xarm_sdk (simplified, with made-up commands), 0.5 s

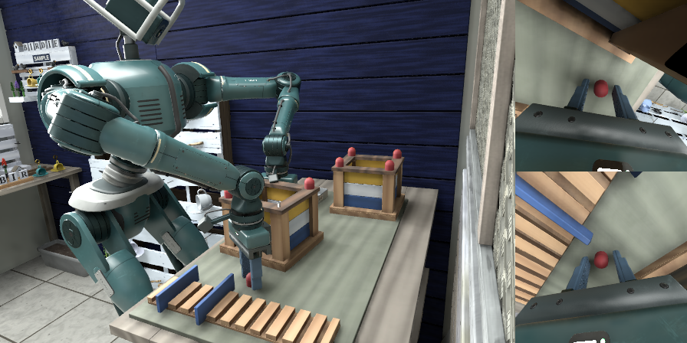R 458 -173 28, 0 0 -100, -79 61 0, 43. L 363 169 26, 0 1 -100, -99 -11 0, 43. Base. Camera 820 -773 451, -47 84 -27, 88 47 -6
right.set_servo_cartesian([457.8, -173.1, 27.5, -179.9, 0.1, -127.9])
right.set_gripper_position(331)
left.set_servo_cartesian([362.8, 168.6, 26.2, -180.0, 0.5, -83.7])
left.set_gripper_position(329)
base.move(0.0, 0.0, 0.0)

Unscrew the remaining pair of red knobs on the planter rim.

right.set_servo_cartesian([452.4, -167.3, 76.9, -179.9, 0.1, -133.8])
left.set_servo_cartesian([366.7, 166.1, 75.3, -179.9, 0.5, -87.6])
base.move(-0.2, -0.2, 0.0)
